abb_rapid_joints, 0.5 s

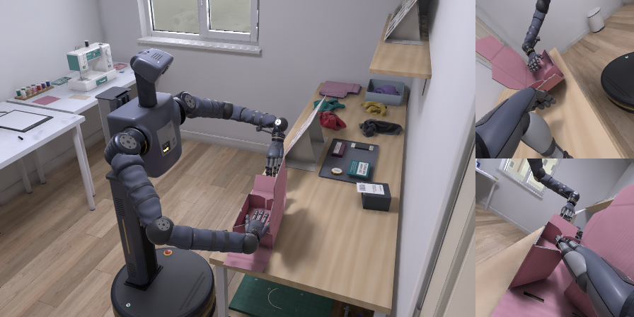R joints 52 33 -75 67 134 -59 -88, 509 -57 4, -14 45 -88, 0 89 45, 29, tips 55 104 74, 27 144 97, 5 153 102, -17 144 97, -40 123 85. L joints 31 64 -34 90 108 -78 -76, 464 337 85, 1 -9 -100, -7 99 -9, 96, tips 15 17 121, 21 -95 125, 4 -96 125, -13 -99 122, -28 -99 105. Torso joints 661. Base. Camera 906 -1247 1085, -31 81 -50, 93 36 -1
T_ROB_R: MoveAbsJ [52.3,32.7,-74.8,66.8,133.5,-58.7,-88.1], vmax, fine, tool0;
T_ROB_R: g_MoveTo 29.3;
T_ROB_R: Set_thumb [55.0,104.0,74.4];
T_ROB_R: Set_index [26.5,143.7,96.9];
T_ROB_R: Set_middle [4.7,152.8,102.4];
T_ROB_R: Set_ring [-17.3,144.5,97.4];
T_ROB_R: Set_little [-39.8,123.0,85.1];
T_ROB_L: MoveAbsJ [31.2,63.6,-33.8,90.0,107.9,-77.8,-75.9], vmax, fine, tool0;
T_ROB_L: g_MoveTo 96.0;
T_ROB_L: Set_thumb [14.8,16.9,120.5];
T_ROB_L: Set_index [21.2,-95.2,125.4];
T_ROB_L: Set_middle [3.9,-96.2,124.9];
T_ROB_L: Set_ring [-12.8,-99.1,121.7];
T_ROB_L: Set_little [-27.8,-99.2,105.0];
Set_torso [661.0];
Set_base [0.0,0.0,0.0];

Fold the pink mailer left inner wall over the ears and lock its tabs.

T_ROB_R: MoveAbsJ [51.0,31.7,-74.4,63.9,134.7,-60.6,-90.0], vmax, fine, tool0;
T_ROB_R: g_MoveTo 31.3;
T_ROB_R: Set_thumb [60.1,101.9,74.4];
T_ROB_R: Set_index [26.4,143.7,96.9];
T_ROB_R: Set_middle [4.8,153.0,102.3];
T_ROB_R: Set_ring [-17.2,144.5,97.4];
T_ROB_R: Set_little [-40.0,122.3,85.4];
T_ROB_L: MoveAbsJ [29.3,65.0,-34.0,91.2,112.6,-75.6,-77.3], vmax, fine, tool0;
T_ROB_L: g_MoveTo 56.7;
T_ROB_L: Set_thumb [14.9,-3.9,124.4];
T_ROB_L: Set_index [21.2,-72.4,125.5];
T_ROB_L: Set_middle [3.9,-72.7,125.4];
T_ROB_L: Set_ring [-12.8,-75.0,121.6];
T_ROB_L: Set_little [-27.8,-79.7,109.2];
